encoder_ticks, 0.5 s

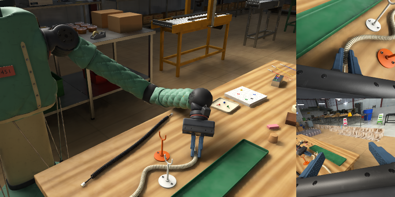R joints 35 52 -12 123 -110 43 -3, 771 -284 313, 76 64 -7, 64 -76 12, 110. L joints 31 44 -17 101 -102 71 -30, 843 334 15, 45 -62 -64, -81 -59 0, 12. Torso joints 533. Camera 1237 -243 584, -66 59 -46, 67 74 0
2447,2639,1907,3446,794,2537,2017,110,2401,2550,1850,3198,886,2859,1704,12,533

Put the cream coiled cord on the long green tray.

2447,2639,1908,3447,794,2537,2018,110,2412,2550,1847,3205,884,2866,1717,0,533
